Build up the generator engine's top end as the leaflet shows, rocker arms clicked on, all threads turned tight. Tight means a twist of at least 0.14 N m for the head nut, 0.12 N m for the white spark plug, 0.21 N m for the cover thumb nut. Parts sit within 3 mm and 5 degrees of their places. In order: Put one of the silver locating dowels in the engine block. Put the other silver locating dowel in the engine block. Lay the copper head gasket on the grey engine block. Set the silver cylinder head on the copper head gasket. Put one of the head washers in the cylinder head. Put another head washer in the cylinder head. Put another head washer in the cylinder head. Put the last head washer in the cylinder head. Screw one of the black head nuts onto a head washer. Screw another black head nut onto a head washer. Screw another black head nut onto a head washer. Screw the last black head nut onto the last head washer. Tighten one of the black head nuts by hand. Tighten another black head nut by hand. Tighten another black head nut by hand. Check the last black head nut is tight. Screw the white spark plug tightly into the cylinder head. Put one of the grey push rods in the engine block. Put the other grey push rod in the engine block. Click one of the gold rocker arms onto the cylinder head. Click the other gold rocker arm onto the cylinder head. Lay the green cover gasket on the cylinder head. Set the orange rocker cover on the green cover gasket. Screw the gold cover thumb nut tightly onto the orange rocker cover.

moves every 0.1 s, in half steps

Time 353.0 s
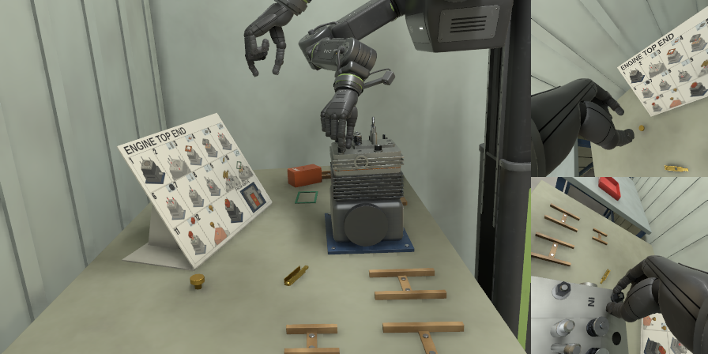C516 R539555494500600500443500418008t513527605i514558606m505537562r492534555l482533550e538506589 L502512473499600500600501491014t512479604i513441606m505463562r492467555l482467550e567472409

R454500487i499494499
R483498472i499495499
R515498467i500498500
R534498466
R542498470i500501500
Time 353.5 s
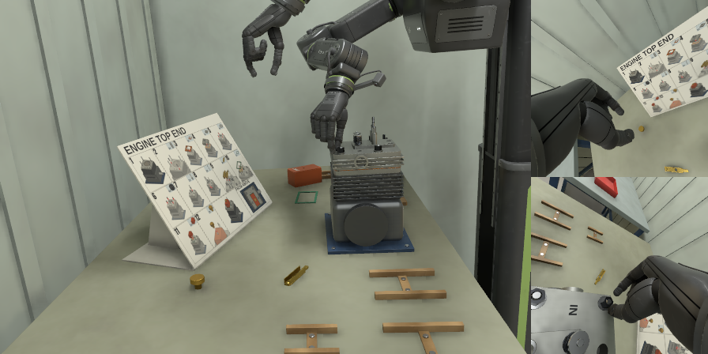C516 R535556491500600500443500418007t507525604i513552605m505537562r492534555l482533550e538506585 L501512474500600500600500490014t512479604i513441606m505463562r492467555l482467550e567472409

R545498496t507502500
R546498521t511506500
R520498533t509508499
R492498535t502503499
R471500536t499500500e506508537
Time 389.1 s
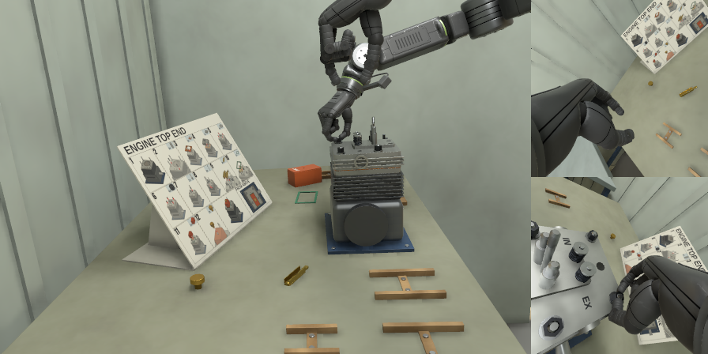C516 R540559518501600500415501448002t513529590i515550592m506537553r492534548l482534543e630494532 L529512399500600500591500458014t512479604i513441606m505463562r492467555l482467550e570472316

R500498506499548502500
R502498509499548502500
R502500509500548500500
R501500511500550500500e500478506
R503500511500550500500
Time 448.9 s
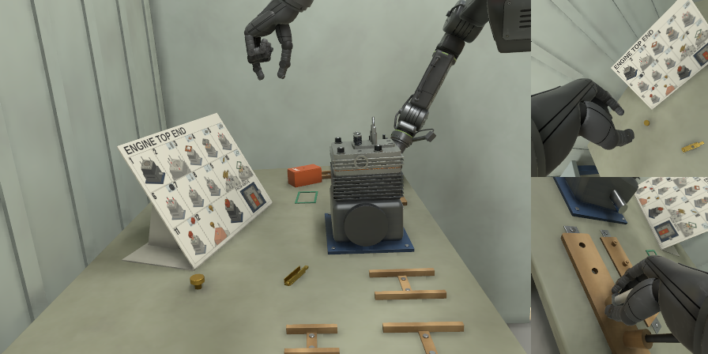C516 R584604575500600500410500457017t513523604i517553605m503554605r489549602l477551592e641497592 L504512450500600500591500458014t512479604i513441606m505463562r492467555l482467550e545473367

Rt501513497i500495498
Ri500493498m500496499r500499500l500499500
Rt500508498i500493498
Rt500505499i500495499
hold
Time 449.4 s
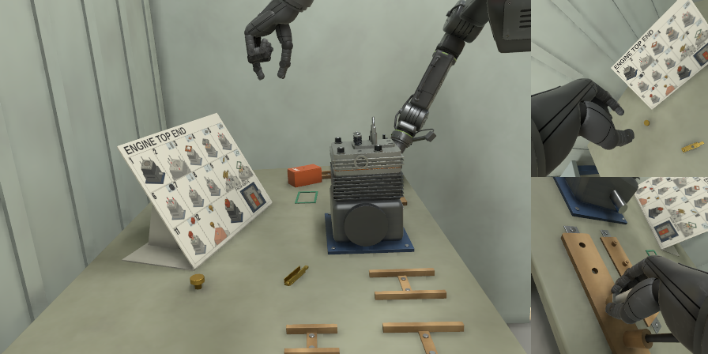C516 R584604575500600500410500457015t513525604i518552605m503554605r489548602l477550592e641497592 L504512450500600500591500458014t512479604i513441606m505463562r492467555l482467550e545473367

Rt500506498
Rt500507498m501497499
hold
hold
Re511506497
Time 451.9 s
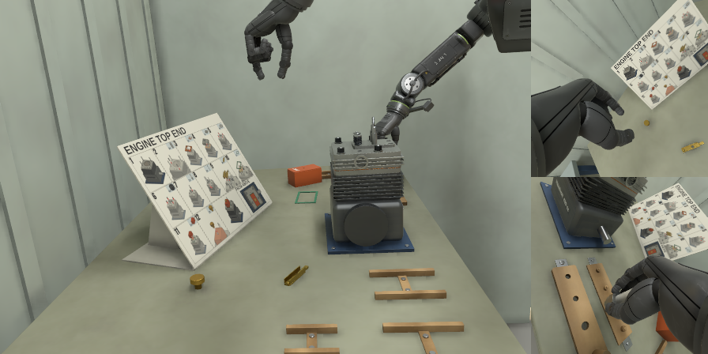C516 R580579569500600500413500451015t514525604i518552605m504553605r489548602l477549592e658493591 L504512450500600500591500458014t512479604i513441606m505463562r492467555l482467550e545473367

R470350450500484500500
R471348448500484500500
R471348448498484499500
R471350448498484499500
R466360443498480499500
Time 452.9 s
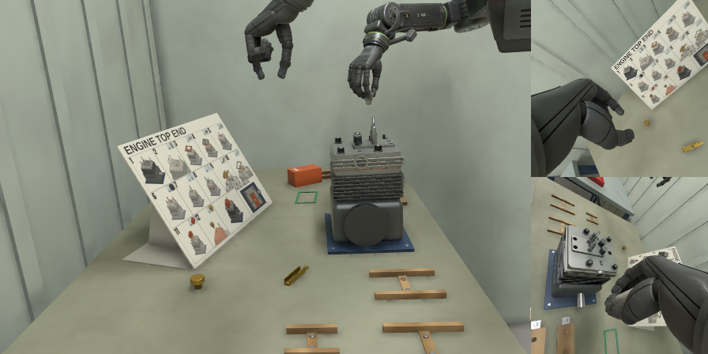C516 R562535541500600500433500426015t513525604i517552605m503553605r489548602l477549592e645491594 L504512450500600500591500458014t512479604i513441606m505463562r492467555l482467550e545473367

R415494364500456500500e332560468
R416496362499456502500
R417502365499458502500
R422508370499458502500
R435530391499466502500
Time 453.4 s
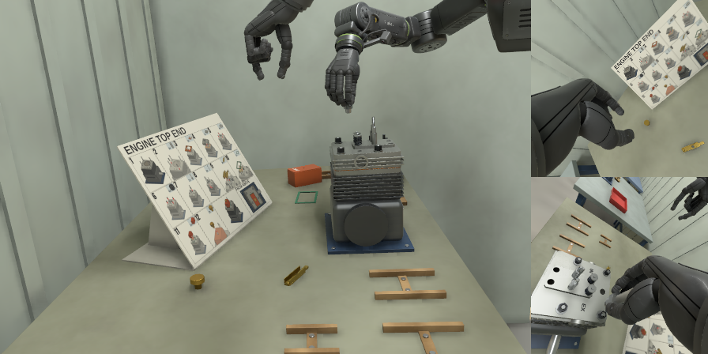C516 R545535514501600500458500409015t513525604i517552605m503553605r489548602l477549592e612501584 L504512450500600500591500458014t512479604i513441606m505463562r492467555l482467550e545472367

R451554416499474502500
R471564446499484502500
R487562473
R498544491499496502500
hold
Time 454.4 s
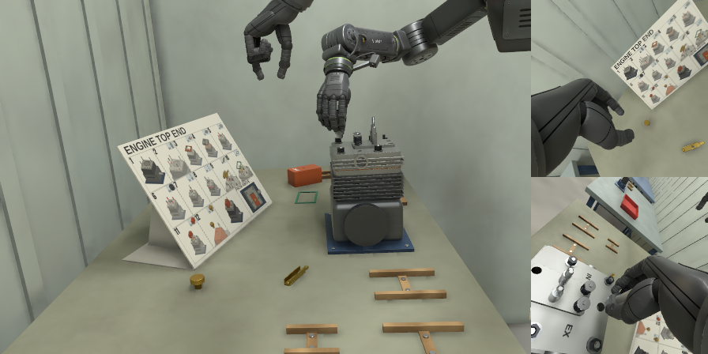C516 R540547505500600500467500406015t513524604i518552605m503553605r489548602l477549592e602508575 L504512450500600500591500458014t512479604i513441606m505463562r492467555l482467550e545472367

hold
hold
R503498503
hold
hold
R504498501
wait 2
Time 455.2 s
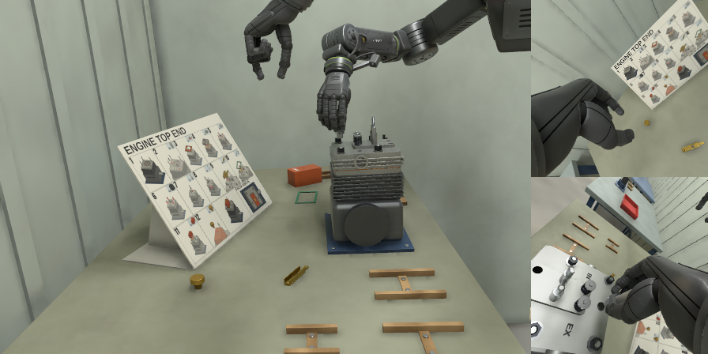C516 R540547505500600500467500406015t513525604i518552605m503553605r489548602l477549592e603508575 L504512450500600500591500458014t512479604i513441606m505463562r492467555l482467550e545472367

R502508499
R503518497
R503524497
R503524497
R502522499
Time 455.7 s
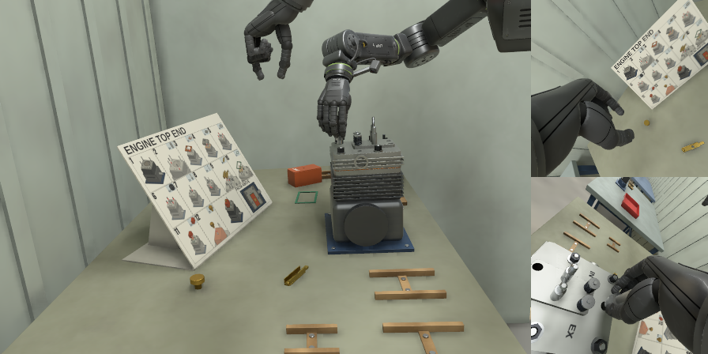C516 R540551505500600500467500406015t513525604i518552605m503553605r489548602l477549592e603510574 L504512450500600500591500458014t512479604i513441606m505463562r492467555l482467550e545472367

R502518499
R504516501
R504514501t501507498
hold
Rt500504499m500498500r500499500l500499500
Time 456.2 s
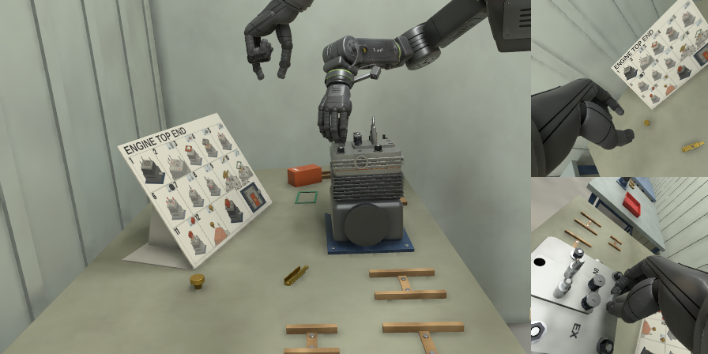C516 R540554505500600500467500406010t514528603i518549604m503552604r489548602l477549592e603511574 L504512450500600500591500458014t512479604i513441606m505463562r492467556l482467550e545472367

R502502501
Rt500505499i500498500
Rt500507498i500497499
Rt500509498i500496499m500497499
R502498501t500510497
hold
Rt499510497m501496499
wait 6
Rt499505498i500498499m500498499
Rt500499500i500501500m500501500
Rr500501500l500501500
Rt500499500i500502500m500502500r500502500l500502500
Rt500498500i500503500m500502500r500503500l500503500
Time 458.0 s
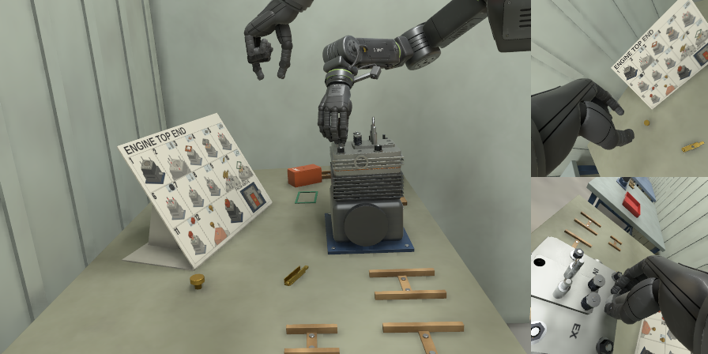C516 R540553505500600500467500406016t515524604i518551605m504555605r489548602l476549592e603511574 L504512450500600500591500458014t512479604i513441606m505463562r492467555l482467550e545472367

Rt500497500i500503500m500503500r500504500l500504500
hold
Rt499499500i500503500r500504500l500504500
Ri500503500r500507500l500507500
hold
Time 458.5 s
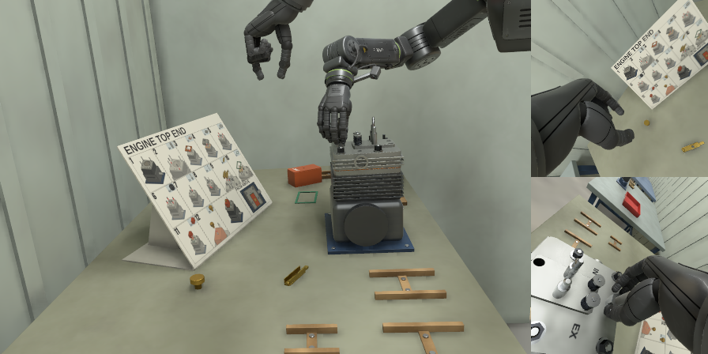C516 R540553505500600500467500406022t514522604i518555605m503557605r489553602l476554592e603511574 L504512450500600500591500458014t512479604i513441606m505463562r492467556l482467550e545472367

Rt499500500
Rr500501500
hold
Ri499501500
Rm500499499r500499500l501499500
R498500506m500499499
R490504512m500499500
R481506522i500499500
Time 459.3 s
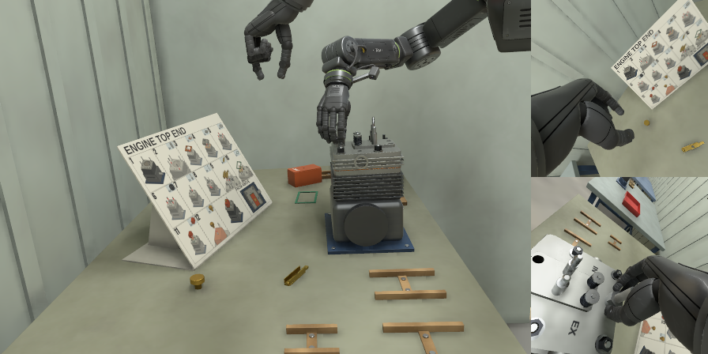C516 R539554506500600500467500406023t513522604i517557605m504557605r489557602l477559592e603511574 L504512450500600500591500458014t512479604i513441606m505463562r492467556l482467550e545472367

R474508528
R472506532
R475506530i500497500
R478504504
R481502466
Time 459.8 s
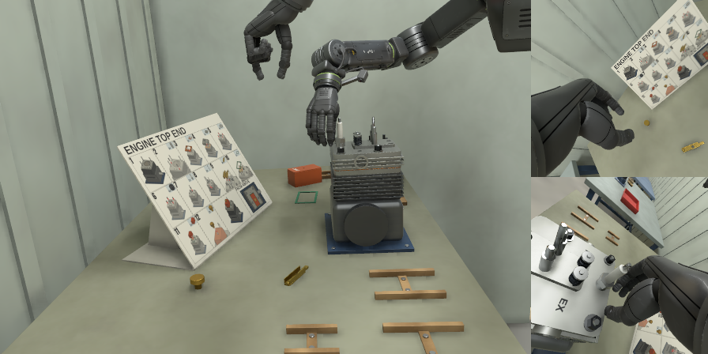C516 R534555510500600500467500406022t513522604i517556605m504556605r489557602l477558592e602511573 L504512450500600500591500458014t512479604i513441606m505463562r492467556l482467550e545472367

R496500447
R524498453i500501500
R545498465
R558498472
R557498495t504502500
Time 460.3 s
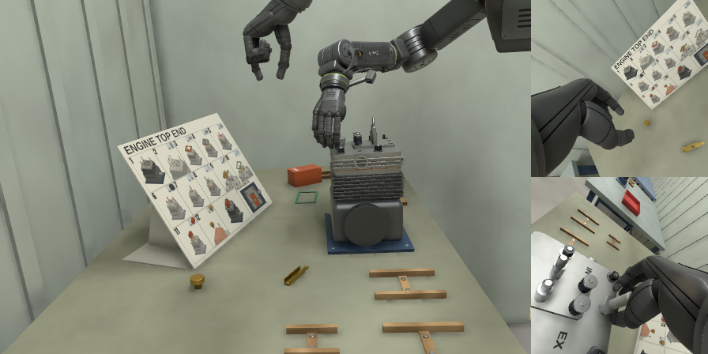C516 R538555502499600500467500406028t502516604i517557605m504556605r489557602l477558592e601512571 L503512450500600500591500458014t512479604i513441606m505463562r492467556l482467550e545472367

R555498528t511505501
R529498543t513510500
R493498542
R461500537t501501500
R442502536t498499500
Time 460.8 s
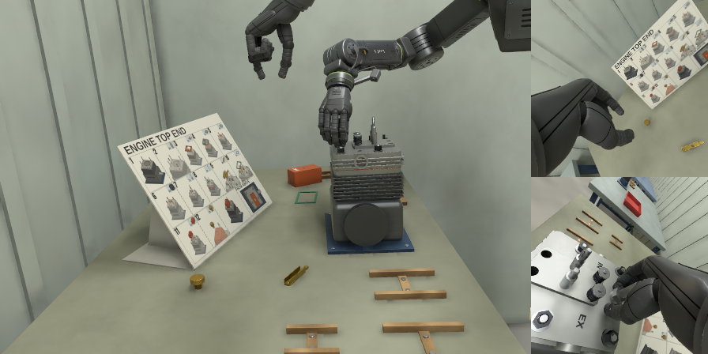C516 R540555507500600500467500406025t515523604i518562606m504560606r489557602l477558592e605512574 L504512450500600500591500458014t512479604i513441606m505463562r492467556l482467550e545472367

R444500515m500493498
R455500477i499492499m500497499
R486496453m499500500
R522496452i500499500m500501500
R546498463
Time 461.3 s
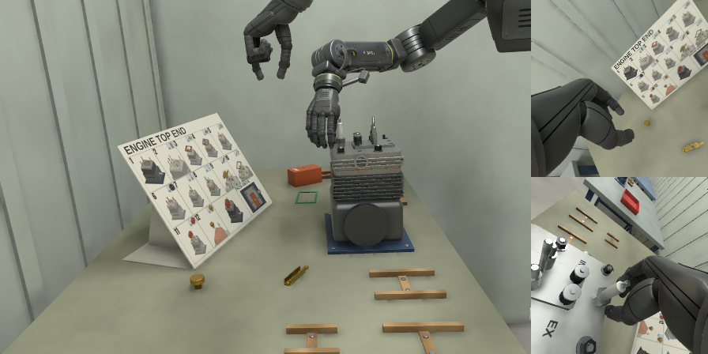C516 R534555504500600500467500406021t513522604i517556605m503556605r489557602l477558592e599512570 L504512450500600500591500458014t512479604i513441606m505463562r492467556l482467550e545472367

R558498470
R557500495e530500521
R553500527t511505500e540492534
R529498543t515509500
R493498542t508507500
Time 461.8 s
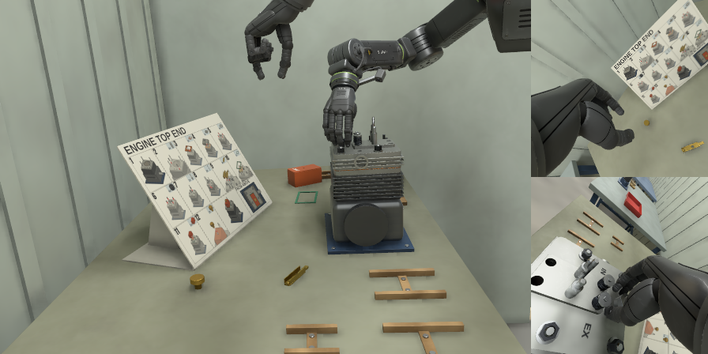C516 R543555506499600500467500406023t515522604i517556605m504560606r489558603l477558592e606512575 L504512450499600500591500458014t512479604i513441606m505463562r492467555l482467550e545472367

R459500536t500502500m500499500
R442500538t497499500
R442500515m499493498
R455498477i499493499m500497499
R484498452i500494499m500499500
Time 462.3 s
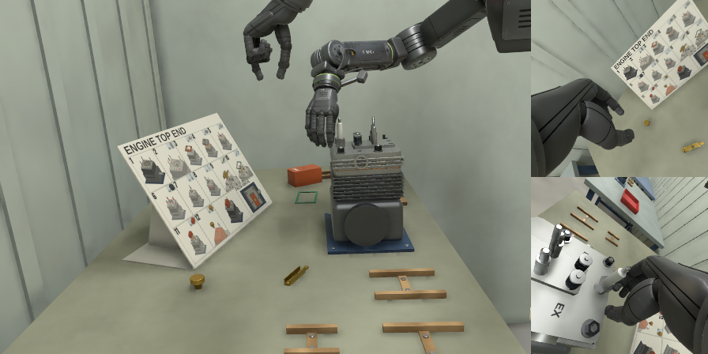C516 R534555508500600500467500406022t513522604i518557606m503556605r489557602l477558592e601511572 L503512450500600500591500458014t512479604i513441606m505463562r492467556l482467550e545473367

R520496452i500499499m500501500
R546496463
R558498472i500501500m500501500
R557500497
R555500528t512504501
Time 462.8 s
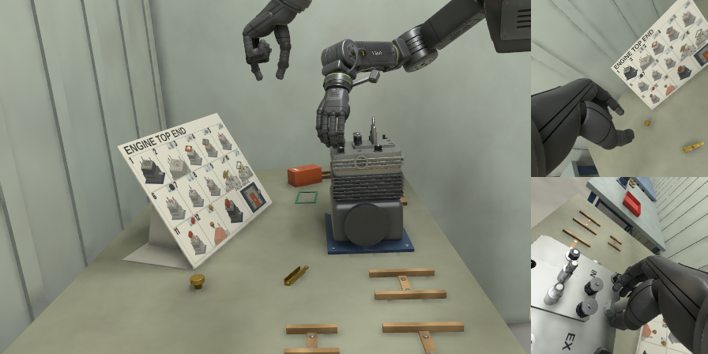C516 R540555502500600500467500406029t504515604i518557605m503557605r489557602l477558592e602512572 L503512451500600500591500458014t512479604i513441606m505463562r492467556l482467550e545472367

R529500543t515510500
R493498542
R461500537t501502500
R442500538t497499500m500495499
R442500515m500493499
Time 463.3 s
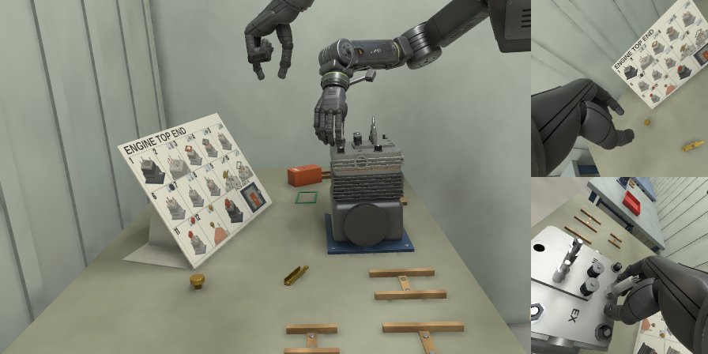C516 R537555509500600500467500406025t514523604i519563606m503558605r489557602l477558592e604511574 L504512450500600500591500458014t512479604i513441606m505463562r492467556l482467550e545473367

R455500477i499492499
R486500453i499494499m500499500
R522498452i500499500m500501500
R546496463
R558498472e521502514
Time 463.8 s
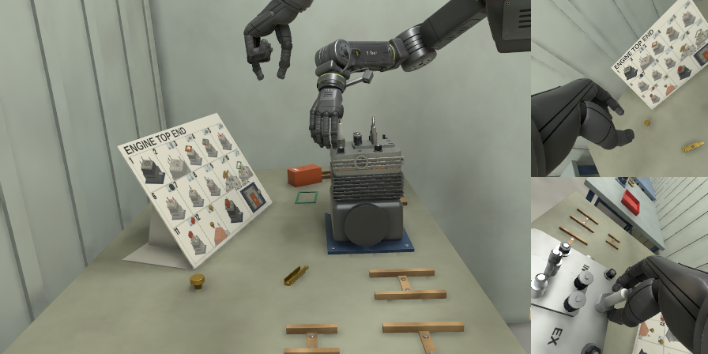C516 R536555502499600500466500406024t505520604i518556605m503556605r489557602l477558592e600512571 L504512450500600500591500458014t512479604i513441606m505463562r492467556l482467550e545472367

R557500495
R555500528t512504501
R529498543t515509501
R492498543t509508500
R459500536t501502500
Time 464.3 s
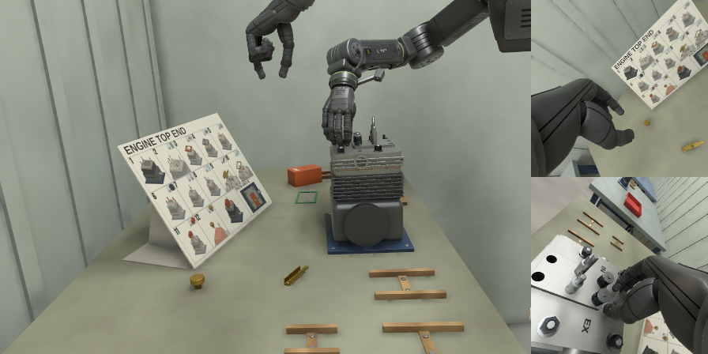C516 R542555507499600500467500406023t516523605i518556605m504562607r489557602l477558592e606511575 L504512450499600500591501458014t512479604i513441606m505463562r492467556l482467550e545472367

R442500536t498499500m500495499
R442500515t497498500m500493498
R455500477t498499500i498493499
R486498454i499494499m500499500
R522498452i500499500m500501501
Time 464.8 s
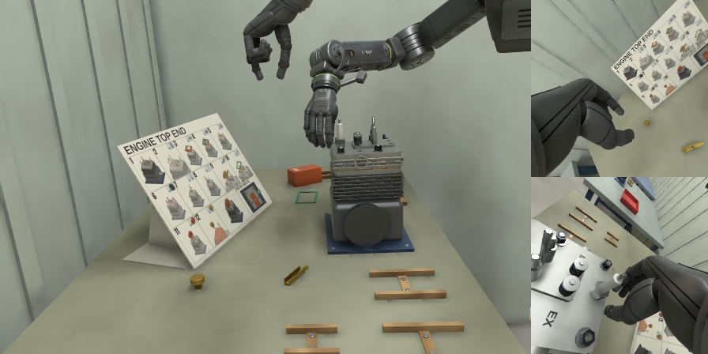C516 R533555505500600500467500406021t513522605i517556605m504556605r489557602l477558592e599510571 L503512451500600500591500458014t512479604i513441606m505463562r492467556l482467550e545472367

R548498463
R558498470m500501500
R550500479
R538500484t512504500
R525498486t516510500
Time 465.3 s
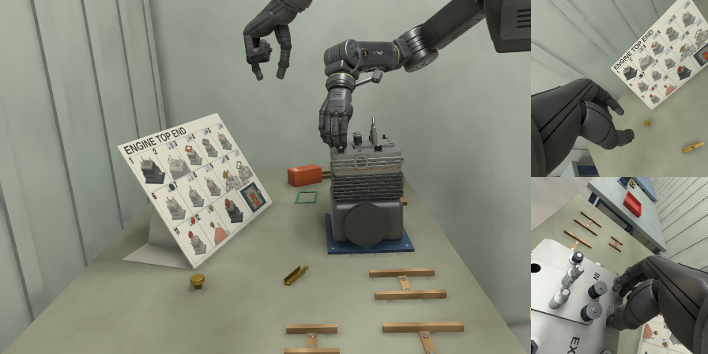C516 R541555501500600500467500406031t509513605i518556605m504557605r489557602l477558592e602512572 L504512451500600500591500458014t512479604i513441606m505463562r492467556l482467550e545472367

Rt514514499
Rt507512498
Rt499502500
Rt495498500
Rt495496501
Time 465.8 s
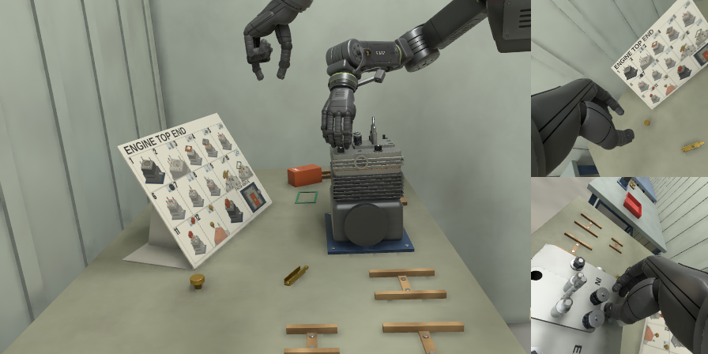C516 R541555500500600500467500406020t514524604i518556605m504557605r489557602l477558592e602512572 L504512450500600500591500458014t512479604i513441606m505463562r492467556l482467550e545472367

hold
R504500501
hold
hold
hold
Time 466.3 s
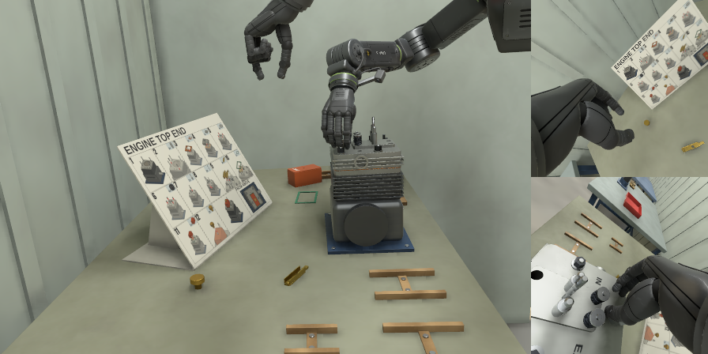C516 R542555500500600500467500406022t513522605i518556605m504557605r489557602l477558592e602512572 L504512450500600500591500458014t512479604i513441606m505463562r492467556l482467550e545472367

R512500530
R518500555
R500498558
R475498545
R452500537
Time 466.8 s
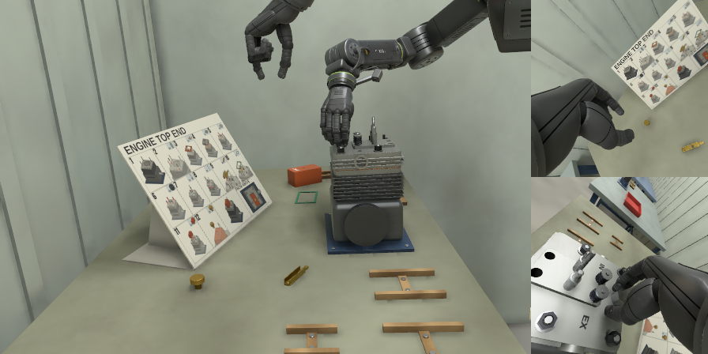C516 R541555507500600499467499406027t513522605i518559606m504563607r489557602l477558592e606511575 L504512450500600500591500458014t512479604i513441606m505463562r492467556l482467550e545472367

R442500530m499492498
R446502500m499492498
R464502465i498491499m500498500
R499498450e474500480
R533496457i500499500
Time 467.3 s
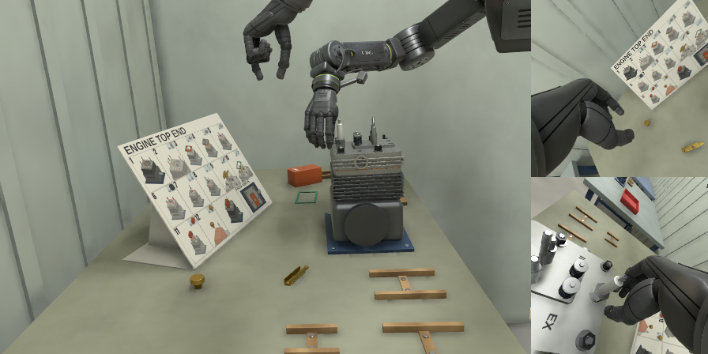C516 R533555505500600500467500406021t513522605i517555605m503556605r489557602l477558592e599511571 L503512451500600500591500458014t512479604i513441606m505463562r492467556l482467550e545472367

R553496467m500501500
R558500479
R554500507t506503500i500501500
R546500536t511507500
R512498545t510510499
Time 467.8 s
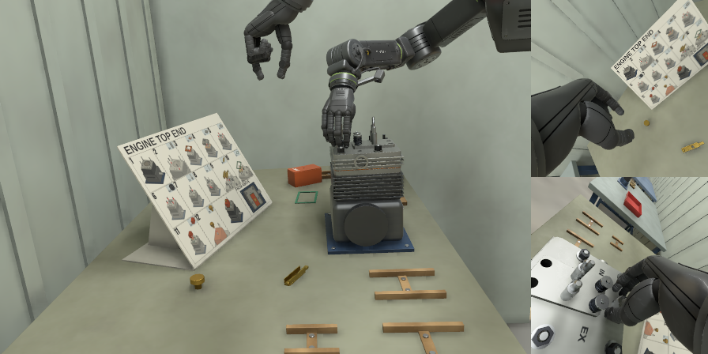C516 R542555504499600500467500406024t512520605i518556606m503557605r489557602l477558592e604511575 L504512450500600500591500458014t512479604i513441606m505463562r492467556l482467550e545472367

R479498540t503504500
R452500537t499500500
R441500531m500493498
R446502501i499495499m500493498
R464500465i499491499m500498500
